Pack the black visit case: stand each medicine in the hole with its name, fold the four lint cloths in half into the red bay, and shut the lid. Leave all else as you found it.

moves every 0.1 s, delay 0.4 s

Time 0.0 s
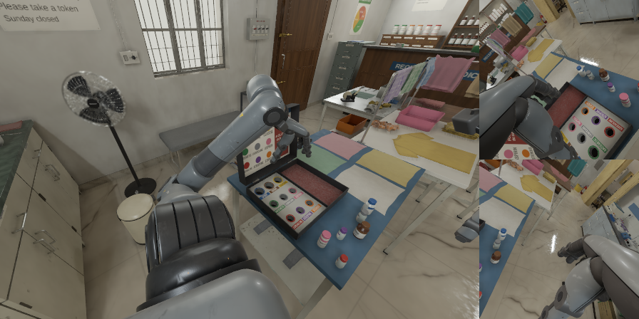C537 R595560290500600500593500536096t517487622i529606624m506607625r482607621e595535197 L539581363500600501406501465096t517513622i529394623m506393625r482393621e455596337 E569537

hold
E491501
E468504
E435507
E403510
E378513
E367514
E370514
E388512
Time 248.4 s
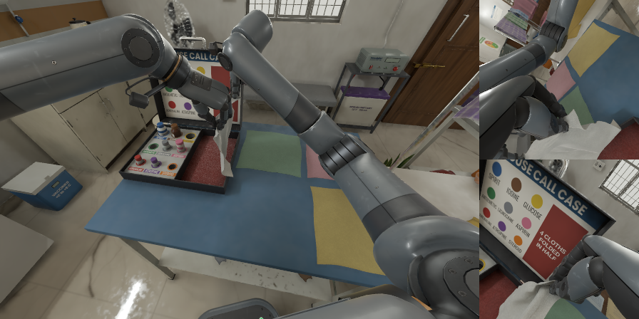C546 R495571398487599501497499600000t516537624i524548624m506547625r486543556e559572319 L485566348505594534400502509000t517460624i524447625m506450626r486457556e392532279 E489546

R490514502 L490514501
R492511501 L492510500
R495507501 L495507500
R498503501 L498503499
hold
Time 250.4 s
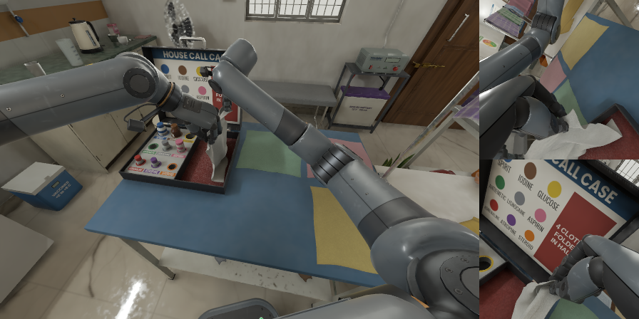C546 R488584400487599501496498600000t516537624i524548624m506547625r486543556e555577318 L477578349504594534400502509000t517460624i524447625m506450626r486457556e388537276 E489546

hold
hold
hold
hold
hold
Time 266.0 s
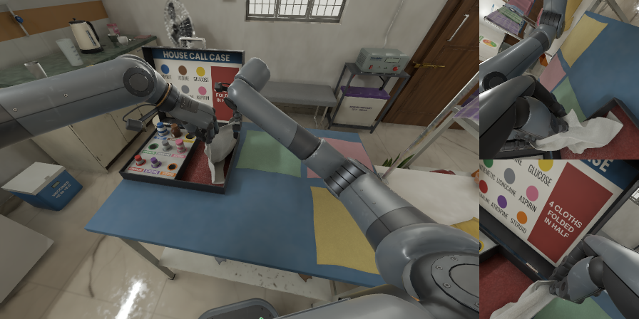C546 R498593396486599501500499600000t516537624i524548624m506547625r486543556e564584313 L475580351505594534400502509000t517459624i524447625m506449626r486457556e388539276 E489546

R504487501 L503490499
R505482500 L504485499e503490501
R505478500 L504482499
R505476501 L505481498
R505476501 L505482498
R505475501 L504482499
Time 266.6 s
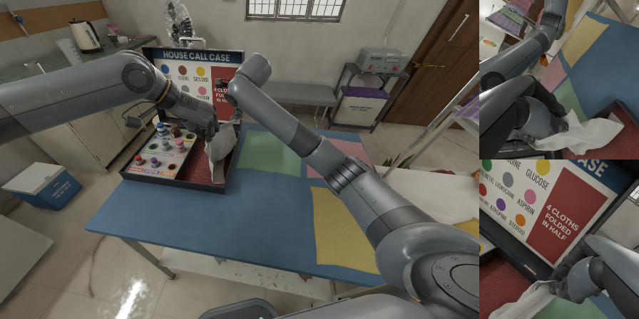C546 R498590396486599501500499600000t516537624i524548624m506547625r486543556e564583314 L476577351505594534400502509000t517459624i524447625m506449626r486457556e388539276 E489546

R506476501 L505480499
R509477500 L509480498
R512479500 L513480498
R515484499 L516482497
R518489498 L519486496
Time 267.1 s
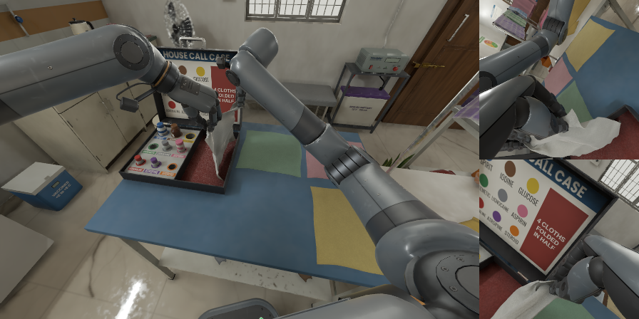C546 R501577397486599501500499600000t516537624i524548624m506547625r486543556e563578317 L478568351505594534400502509000t517459624i524447625m506449626r486457556e390534277 E489546

R519492497 L522489496e511490507
R520494497 L523490496
R522497497 L523493495
R523500496e518502494 L523497495
R522505496 L524500496
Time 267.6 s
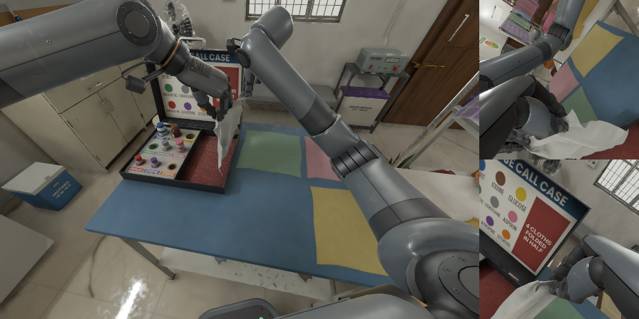C546 R508568396486599501500498600000t516537624i524548624m506547625r486543556e566574317 L486559350505594534400502509000t517459624i524447625m506449626r486457556e394531280 E489546

R522508496 L524503496
R520512496 L521507496
R516516497500500499500 L516512496
R510520498 L510517497
R506522499 L505519498e500505502
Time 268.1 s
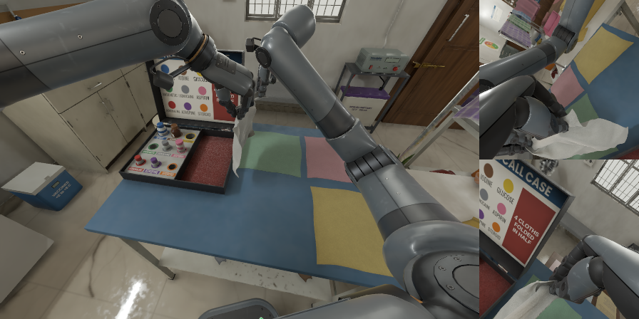C546 R519568394486599502500498600000t516537624i524548624m506547625r486543556e574575315 L499557347505594534400502509000t517459624i524447625m506449626r486457556e401527285 E489546

R503518499 L503516498e499502500
R502512499 L502511498
R501506499
L500501499
R500500500
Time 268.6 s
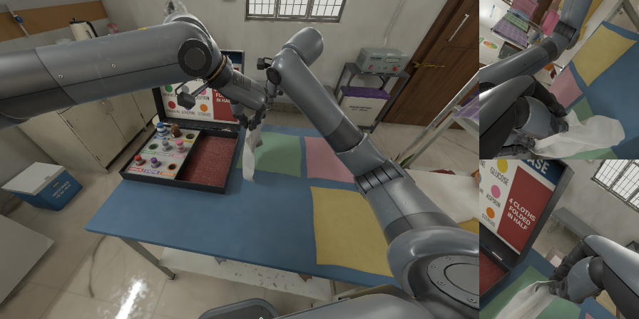C546 R525578393486599501500499600000t516537624i524548624m506547625r486543556e580582310 L505566346505594534400502509000t517459624i524447625m506449626r486457556e404529288 E489546

hold
hold
hold
hold
hold
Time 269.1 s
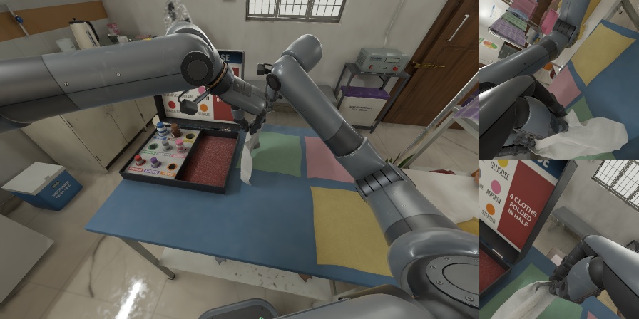C546 R525580393486599501500499600000t516537624i524548624m506547625r486543556e580583308 L506568346505594534400502509000t517459624i524447625m506449626r486457556e404530288 E489546

hold
hold
hold
hold
hold
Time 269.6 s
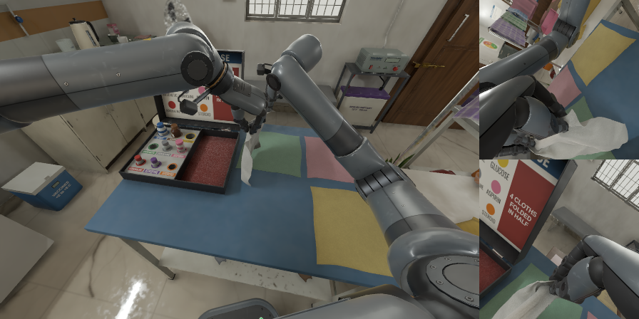C546 R525580393486599501500499600000t516537624i524548624m506547625r486543556e580583308 L506568346505594534400502509000t517459624i524447625m506449626r486457556e404530288 E489546

hold
hold
R496500501 L495499500
R490500502 L490499500
R484499502 L484499501
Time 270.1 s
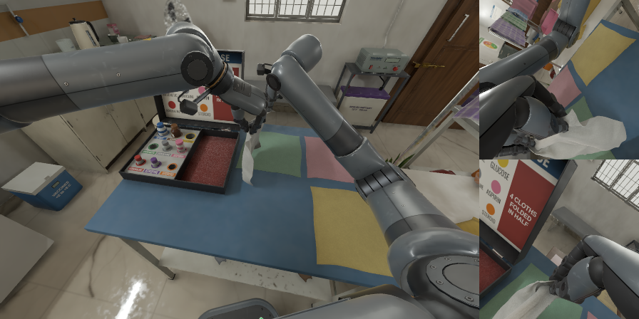C546 R525580393486599501500499600000t516537624i524548624m506547625r486543556e580583308 L506568346505594534400502509000t517459624i524447625m506449626r486457556e404530288 E489546

R481499502 L481500502
R480499503 L480500502
R481500503 L480499502
R481499503 L480499502
R481500503 L481499502
